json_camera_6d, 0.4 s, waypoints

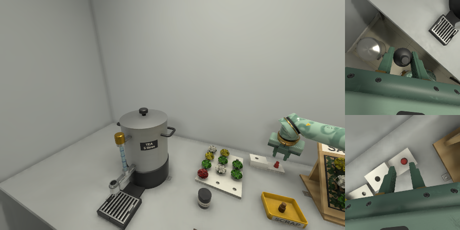R 507 192 635, 26 74 62, 73 27 -63, 30. L -389 197 254, -4 66 75, 100 -3 8, 35. Base. Head -20 23. Camera 1269, 0 -92 -39
{"right": {"position": [0.507, 0.192, 0.635], "rotation": [0.633, -0.618, 0.466, 0.728, 0.270, -0.631], "gripper": 0.030}, "left": {"position": [-0.389, 0.197, 0.254], "rotation": [-0.075, -0.751, 0.656, 0.996, -0.030, 0.079], "gripper": 0.035}, "base": [0.000, 0.000, 0.000], "head": [-0.349, 0.401]}

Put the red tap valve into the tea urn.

{"right": {"position": [0.513, 0.194, 0.647], "rotation": [0.625, -0.623, 0.471, 0.736, 0.267, -0.623], "gripper": 0.030}, "left": {"position": [-0.390, 0.197, 0.254], "rotation": [-0.075, -0.751, 0.656, 0.996, -0.031, 0.079], "gripper": 0.024}, "base": [0.000, 0.000, 0.000], "head": [-0.346, 0.401]}
